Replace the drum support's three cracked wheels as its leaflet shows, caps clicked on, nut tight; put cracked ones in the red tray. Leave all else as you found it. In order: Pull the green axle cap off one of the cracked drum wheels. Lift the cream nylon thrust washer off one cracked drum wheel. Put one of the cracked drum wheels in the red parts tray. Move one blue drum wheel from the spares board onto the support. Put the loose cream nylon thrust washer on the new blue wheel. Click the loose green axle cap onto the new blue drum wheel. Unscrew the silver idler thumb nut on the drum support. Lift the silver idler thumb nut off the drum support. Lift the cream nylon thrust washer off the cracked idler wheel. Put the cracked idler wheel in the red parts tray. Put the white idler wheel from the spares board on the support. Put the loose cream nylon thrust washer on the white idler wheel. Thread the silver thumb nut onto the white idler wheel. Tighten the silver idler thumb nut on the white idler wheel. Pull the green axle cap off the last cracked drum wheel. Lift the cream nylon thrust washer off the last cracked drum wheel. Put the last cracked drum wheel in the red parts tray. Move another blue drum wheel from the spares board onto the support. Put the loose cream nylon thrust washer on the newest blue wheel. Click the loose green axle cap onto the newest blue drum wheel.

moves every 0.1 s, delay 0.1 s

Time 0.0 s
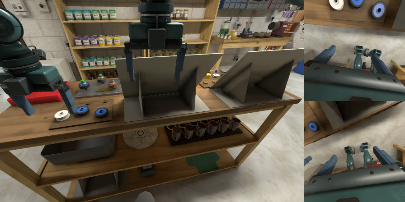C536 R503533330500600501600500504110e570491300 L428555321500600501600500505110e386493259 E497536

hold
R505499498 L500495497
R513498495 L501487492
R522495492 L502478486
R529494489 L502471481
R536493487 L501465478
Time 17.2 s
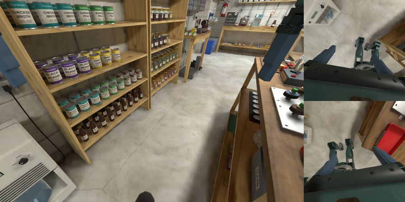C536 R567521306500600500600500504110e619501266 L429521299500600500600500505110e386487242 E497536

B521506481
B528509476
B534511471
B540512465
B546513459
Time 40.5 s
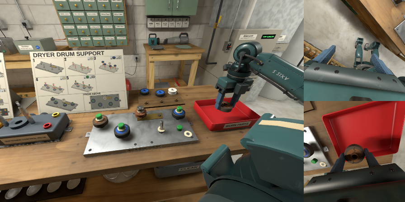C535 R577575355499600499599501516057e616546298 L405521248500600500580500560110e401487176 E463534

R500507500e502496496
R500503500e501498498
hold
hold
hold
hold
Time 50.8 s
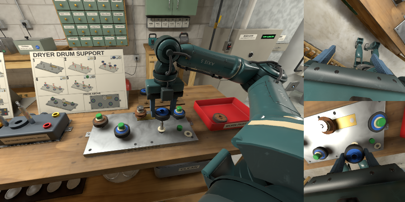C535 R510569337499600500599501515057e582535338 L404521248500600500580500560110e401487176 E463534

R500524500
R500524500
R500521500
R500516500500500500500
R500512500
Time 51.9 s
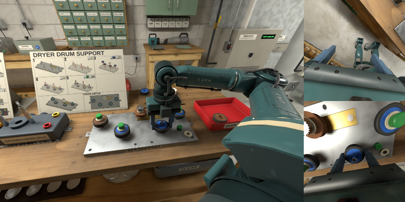C535 R510584338500600500599500515058e584539337 L404521248500600500580500560110e401487176 E463534

hold
hold
R500498500
R500490500e499494500
R501481500e498491500
R505475499
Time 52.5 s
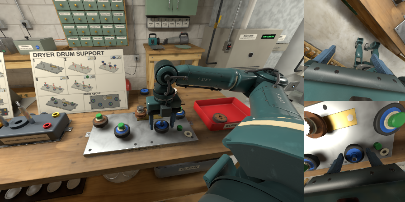C535 R510583337500600500599500515068e584539337 L405522248500600500580500560110e401487176 E463534

R513475499
R527483497
R539494494
R541501494
R537504495
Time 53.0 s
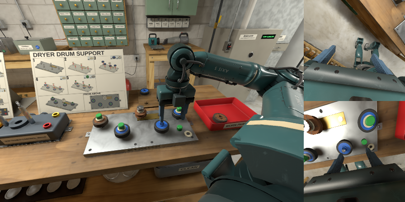C535 R521573336499600500599501515068e594537330 L404521248500600500580500560110e401487176 E463534

R529507496499501499500
R521510497
R512510498
R506509499
R502506500
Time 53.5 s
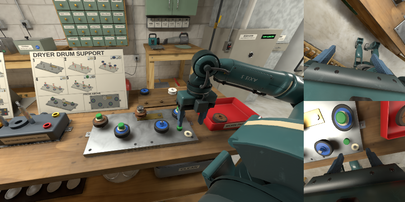C535 R536577334500600499599500514068e606539316 L404521248500600500580500560110e401487176 E463534

hold
hold
hold
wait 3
R501505500501499500476
R501511500
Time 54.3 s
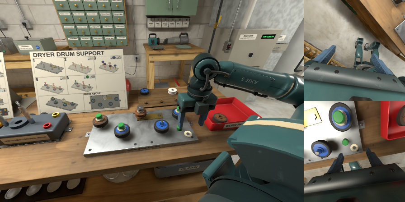C535 R536578334500600499599500514068e607539316 L404521248500600500580500560110e401487176 E463534

R500515500
R500517500
R500517500
R500515500
R500511500
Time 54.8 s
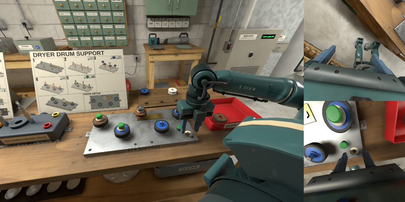C535 R536586334500600500599500515044e608539314 L404521248500600500580500560110e401487176 E463534

R500507500
R500504500
hold
hold
hold
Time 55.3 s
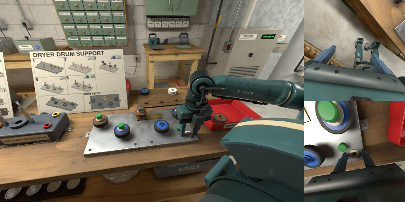C535 R536590334500600500599500515044e608539314 L404521248500600500580500560110e401487176 E463534

R500500500500500500460
R500500500500500500460
R500500500500500500460
R500500500500500500466
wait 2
R500495500
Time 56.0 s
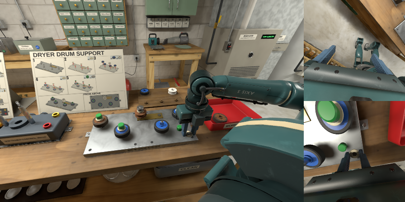C535 R536590334500600500599500515029e608539314 L404521248500600500580500560110e401487176 E463534

R500487500
R500478500
R500471500
R495469501
R487471502
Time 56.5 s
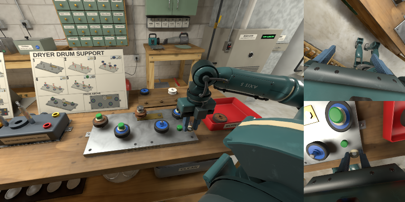C535 R536581334500600501599500515029e607539315 L404521248500600500580500560110e401487176 E463534

R476477504
R467485505
R463493505e467492531
R465498505
R471500505
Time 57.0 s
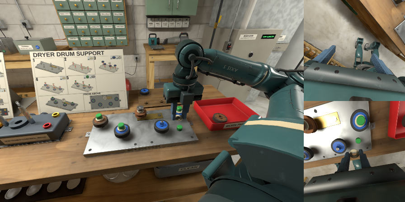C535 R522570336500600500599500515029e594537330 L405521248500600500580500560110e401487176 E463534

R476503503
R483504502
R490505501
R495505501
hold
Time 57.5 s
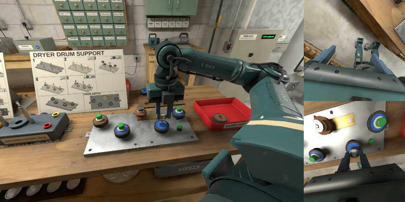C535 R511571337500600500599500515029e583535337 L405521248500600500580500560110e401487176 E463534

hold
hold
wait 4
R500505500
R500511500499501500500
R500514500
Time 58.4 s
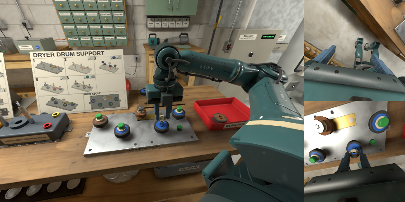C535 R510573338500600500599500515029e583536338 L404521248500600500580500560110e401487176 E463534

R500514500
R500511500
R500508500
hold
hold
